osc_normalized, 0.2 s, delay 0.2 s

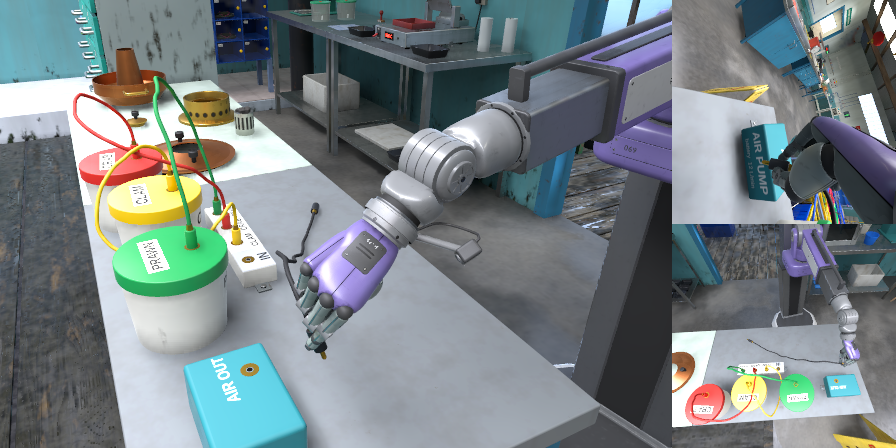R 805 -41 123, 24 -40 -89, 91 41 6, 0, tips 16 39 121, 16 63 122, 7 33 70, -8 29 64, -17 31 56. Base. Camera 1084 356 521, -53 -70 -47, -80 60 0

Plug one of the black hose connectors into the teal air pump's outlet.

[0.138, -0.090, -0.006, -0.198, -0.061, 0.033, 1.00, 0.000, 0.000, 0.000, 0.000, 0.000, 0.000, 0.000, 0.000, 0.000, 0.000, 0.000, 0.000, 0.000, 0.000, 0.000, 0.000, 0.000, 0.000]
